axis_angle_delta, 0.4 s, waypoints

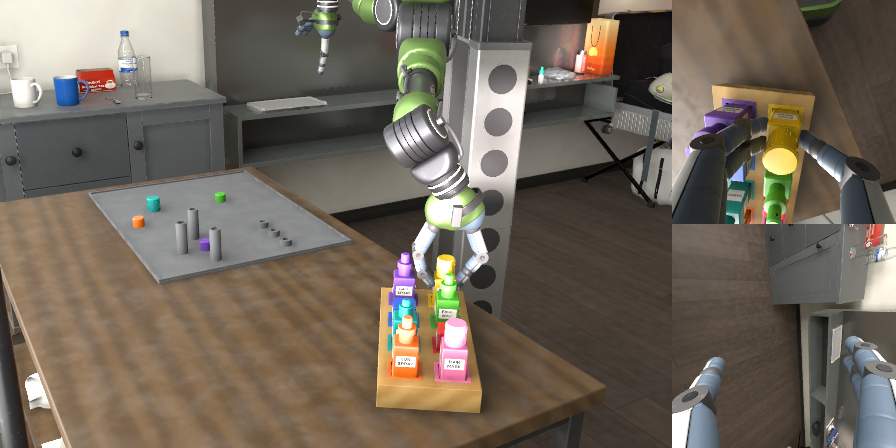R 225 -540 275, 26 -58 -77, 31 -71 63, 126, tips 0 -75 146, 12 74 147, -12 74 147. L 117 602 79, 5 -1 -100, -98 19 -5, 28, tips 0 22 144, 12 -23 146, -12 -23 146. Base. Camera 430 1627 574, -12 -92 -36, -99 12 2

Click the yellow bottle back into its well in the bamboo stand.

right position: 0.0 -0.1 0.0
left position: 0.0 -0.7 -2.2; rotation: -0.98 -0.16 0.08 0.1; gripper: 1.3; thumb: 0.0 -2.4 -1.0; index: 0.0 2.2 -0.8; middle: 0.0 2.1 -0.8
base: 0.0 0.0 0.0
